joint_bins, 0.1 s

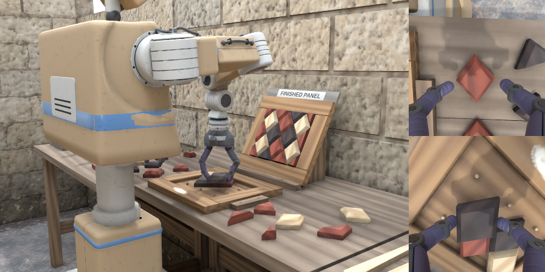R joints 95 -13 -109 79 -71 8 54, 343 0 136, 0 0 -100, -62 79 0, 52, tips 0 -35 146, 0 34 146. L joints 102 46 -120 120 -70 5 75, 279 309 135, -18 -1 -98, -8 100 0, 65, tips 0 41 146, 0 -41 147. Torso joints 538. Base. Camera -424 -1027 487, 56 81 -17, 82 -57 -1

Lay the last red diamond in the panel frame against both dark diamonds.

128 129 128 129 128 128 128 77 128 128 128 128 128 128 128 127 128 128 128 128 129 133 128 128 128 128 128 128 128 128 128 128
